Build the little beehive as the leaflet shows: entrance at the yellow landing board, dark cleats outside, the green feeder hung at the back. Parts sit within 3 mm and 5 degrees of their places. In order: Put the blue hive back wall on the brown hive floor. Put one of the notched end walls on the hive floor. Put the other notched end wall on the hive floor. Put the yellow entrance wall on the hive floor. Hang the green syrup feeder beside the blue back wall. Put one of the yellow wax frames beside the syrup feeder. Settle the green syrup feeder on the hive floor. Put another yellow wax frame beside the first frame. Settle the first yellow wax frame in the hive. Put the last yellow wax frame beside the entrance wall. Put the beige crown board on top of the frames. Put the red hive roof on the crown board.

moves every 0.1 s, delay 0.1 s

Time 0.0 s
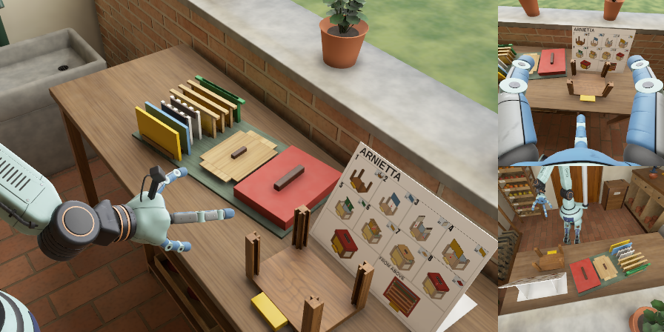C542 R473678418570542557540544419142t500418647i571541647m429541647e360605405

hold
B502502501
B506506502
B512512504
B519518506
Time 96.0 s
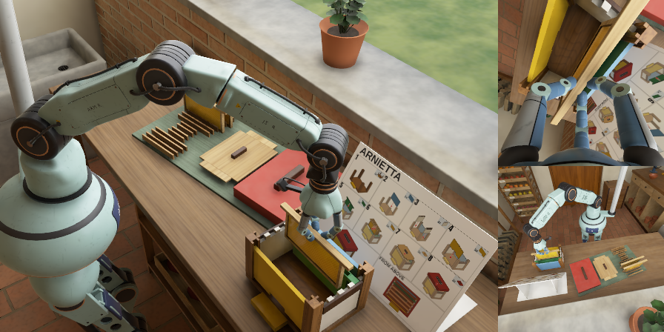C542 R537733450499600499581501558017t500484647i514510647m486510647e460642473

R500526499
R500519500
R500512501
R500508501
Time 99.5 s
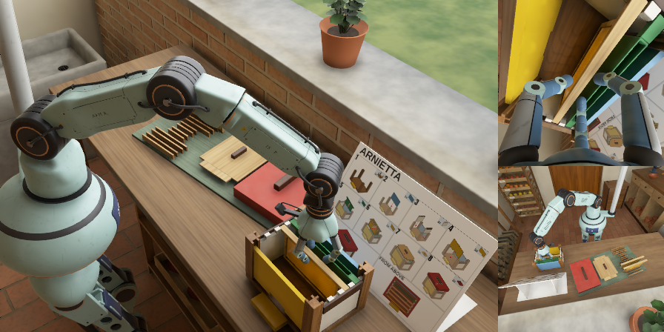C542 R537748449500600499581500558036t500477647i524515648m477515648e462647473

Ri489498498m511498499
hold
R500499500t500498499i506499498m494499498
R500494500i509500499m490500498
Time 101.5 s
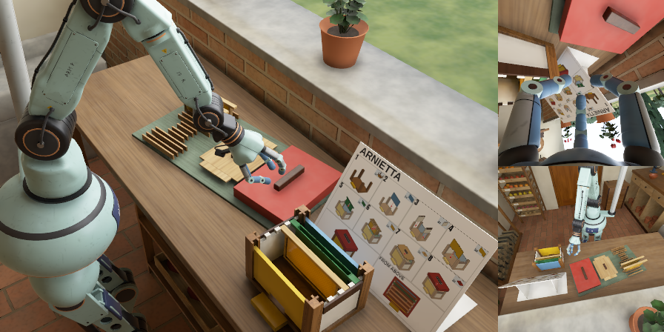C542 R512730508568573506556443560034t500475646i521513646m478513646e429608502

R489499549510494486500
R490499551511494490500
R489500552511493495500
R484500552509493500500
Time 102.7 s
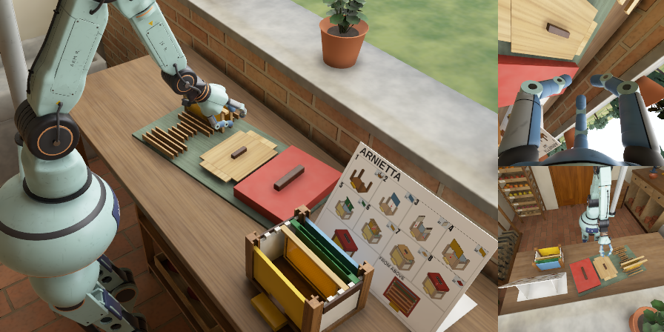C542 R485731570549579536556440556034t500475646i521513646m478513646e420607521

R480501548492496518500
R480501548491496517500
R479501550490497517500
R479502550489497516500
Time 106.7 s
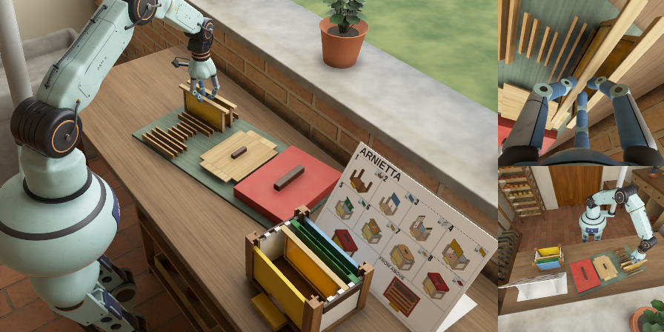C542 R460754626501600500569499572018t500484648i514511647m486511647e425642563

hold
R500493500
R500485500
R500475501
R501466501
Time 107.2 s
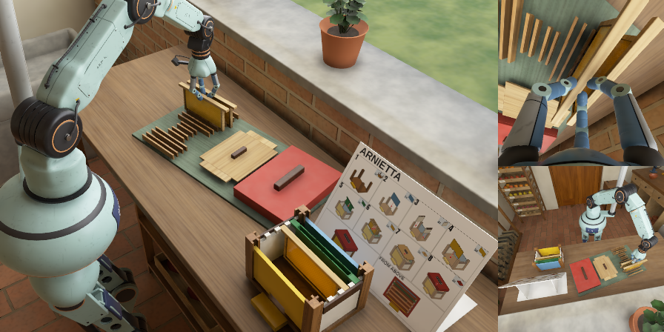C542 R460750625501600500569499572018t500484648i514511647m486510647e424639562

R501457500
R500450499
R502448494
R505452486
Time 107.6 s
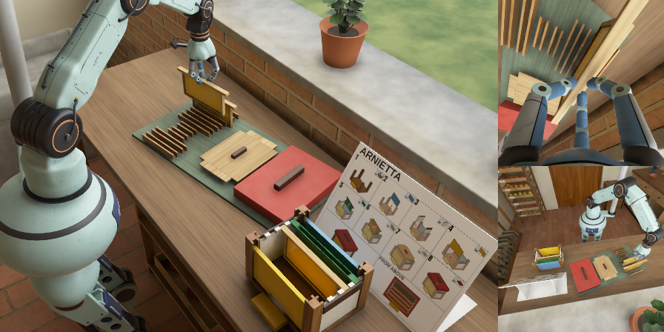C542 R461730625501600501569499572018t500484648i514510647m486510647e421629556

R511463473
R516473460
R519483452500501500500
R519490452500502500500
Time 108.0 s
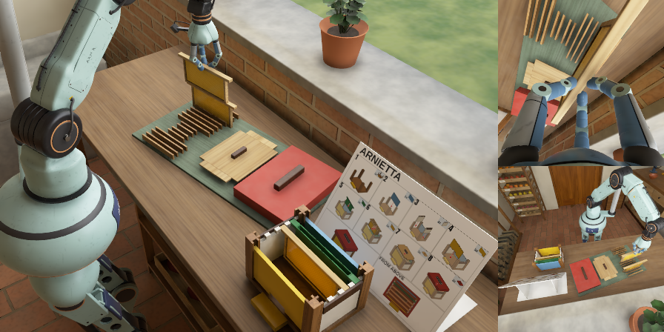C542 R466716612501600501569499572018t500484648i514510647m486510647e420618543

R520494451
R520497451499502500500
R520498449
R520499450499502500500
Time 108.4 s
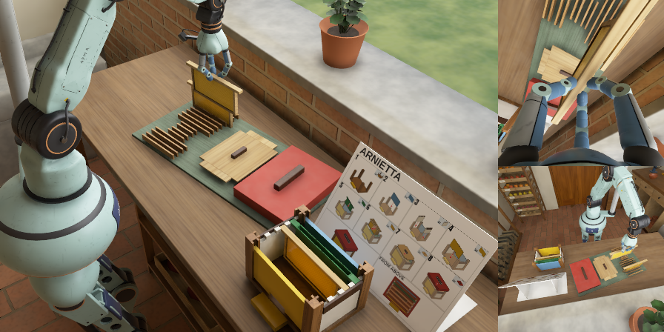C542 R474714590501600501571499570018t500484648i514510647m486510647e421612531

R520499450
R520500450499502500500
R519500451499502500500
R519500451499502500500
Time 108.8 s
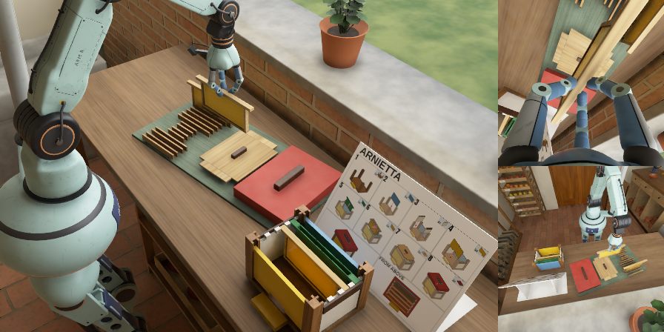C542 R483714568501600501573499568018t500484648i514510647m486510647e422608521

R520499450499502500500
R520499451
R520500450499502500500
R520500450
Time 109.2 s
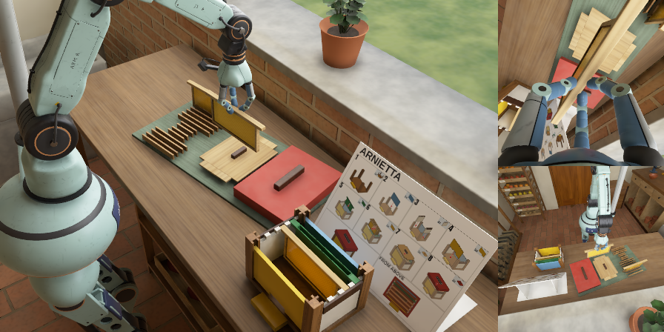C542 R491714546501600500575499567018t500484648i514510647m486510647e424607513

R520500451500502500500
R520499451
R520499450499502500500
R520500450
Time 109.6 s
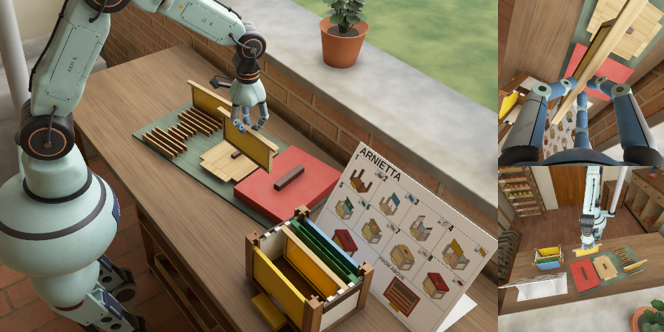C542 R500713525500600501576499565018t500484648i514510647m486510647e427607506

R520500450499502499500
R520500450499502499500
R520500450499502500500
R520500451499502500500
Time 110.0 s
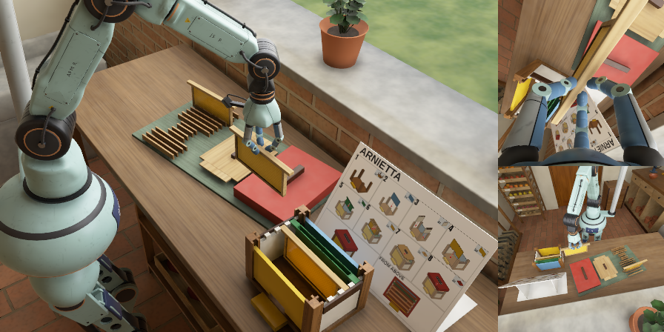C542 R508713503501600500578500562018t500484648i514510647m486510647e433610498

R520500450
R520500450499502500500
R520500450
R520500450500502499500
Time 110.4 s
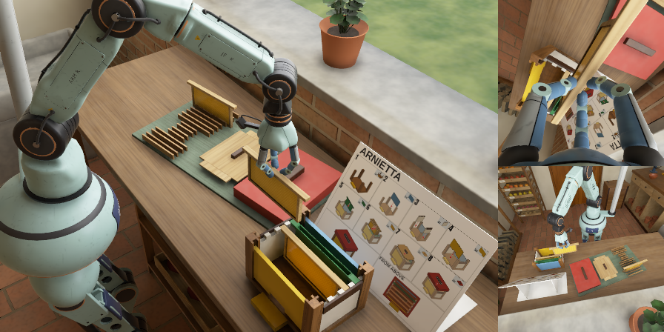C542 R516713481500600500580500560018t500484648i514510647m486510647e440615490

R520500449500502499500
R520500450
R519501453499501500500
R517502457
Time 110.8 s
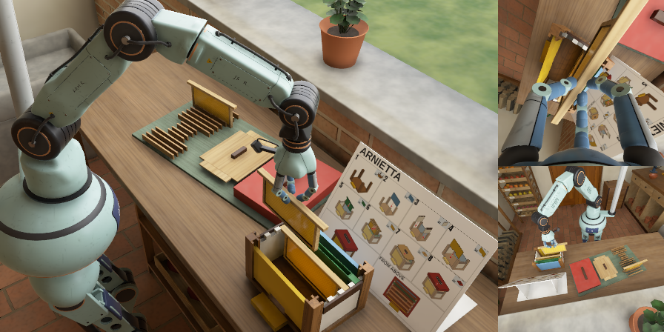C542 R525713459500600500581500558018t500484648i514510647m486510647e447623479

R513503466
R509504476
R505504488
R502503495
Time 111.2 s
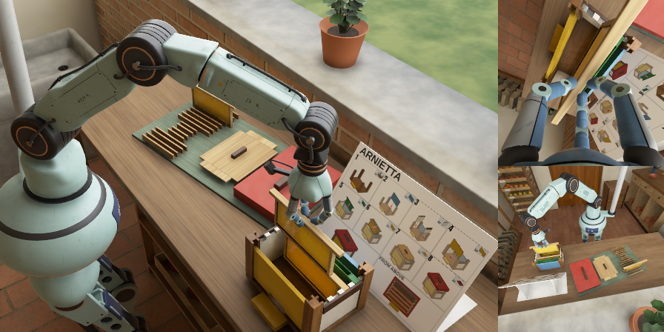C542 R530715446500600499581500558018t500484648i514510647m486510647e451630473

hold
hold
hold
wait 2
R500507501
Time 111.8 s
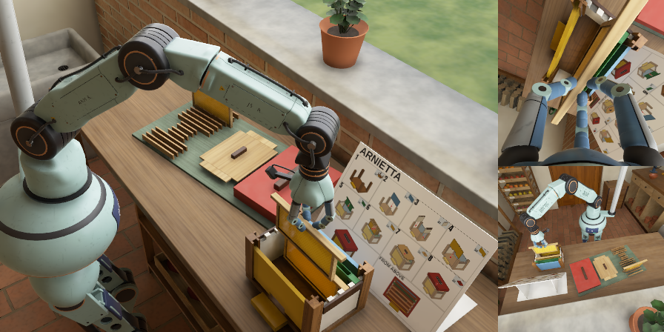C542 R530715445500600499581500558018t500484648i514510647m486510647e451630473

R500514500499501501500
R501520500
R501523500
R500529500501500500500
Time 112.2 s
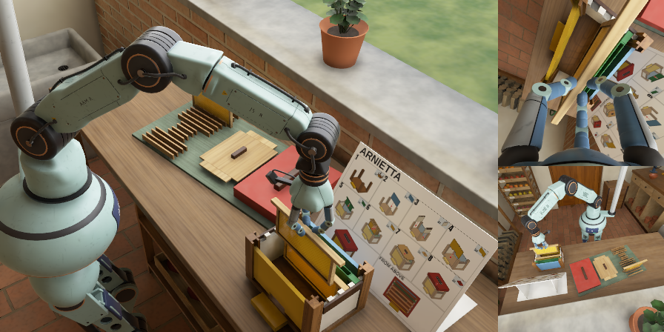C542 R531722445499600498582502557018t500484648i514510647m486510647e454633473

R499532500
R500533499501500501500
R500531499
R500525500
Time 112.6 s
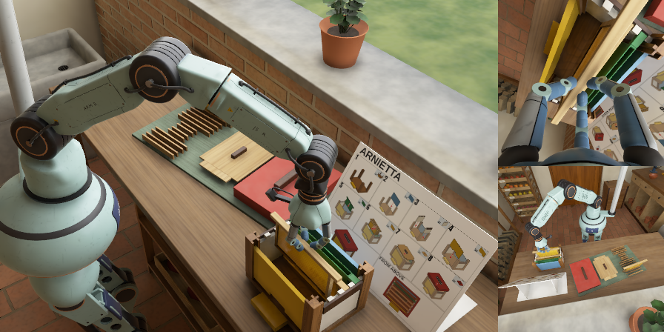C542 R531736445498600500582502557018t500484648i514510647m486510647e457639471

R500519500
R499512500
R500507500
R500504500
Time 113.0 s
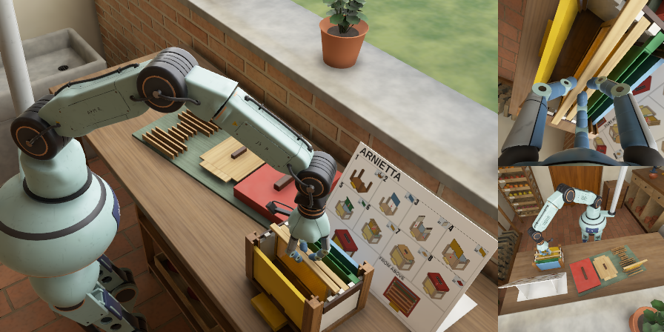C542 R530743445498600500582502558018t500484648i514510647m486510647e459642471

R500502500
R500501500
hold
hold
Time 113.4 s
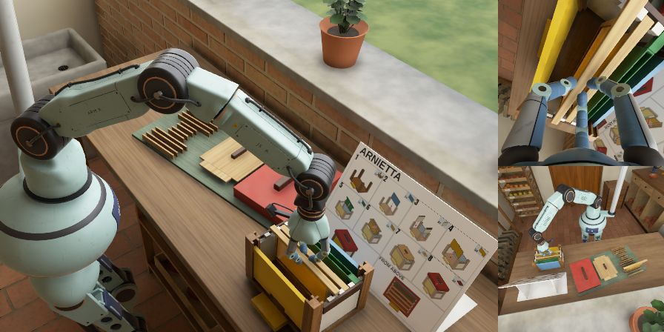C542 R531744445498600500582502558018t500484648i514510647m486510647e459642471

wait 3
R500501500
R500502500
R500503500
R500503500
